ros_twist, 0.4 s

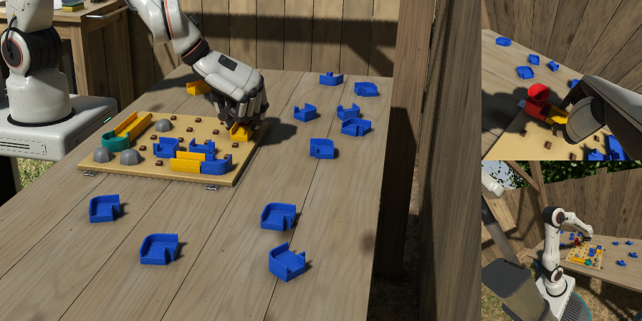R 610 -38 44, 0 24 -97, 100 3 1, 20, tips 22 38 176, 21 95 178, 9 64 89, -14 60 80, -31 59 72. Base. Camera 970 -1284 545, -26 87 -42, 96 28 -1

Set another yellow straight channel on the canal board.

twist: {linear: {x: 0.002, y: 0.000, z: 0.030}, angular: {x: 0.00, y: 0.00, z: 0.00}}
gripper: {position: 0.029}
thumb: {thumb_x: 0.000, thumb_y: -0.022, thumb_z: 0.001}
index: {index_x: -0.001, index_y: 0.021, index_z: 0.001}
middle: {middle_x: 0.000, middle_y: -0.001, middle_z: 0.007}
ring: {ring_x: 0.001, ring_y: -0.003, ring_z: 0.006}
little: {little_x: -0.002, little_y: -0.002, little_z: 0.004}
cmd_vel: {linear: {x: 0.000, y: 0.000}, angular: {z: 0.000}}
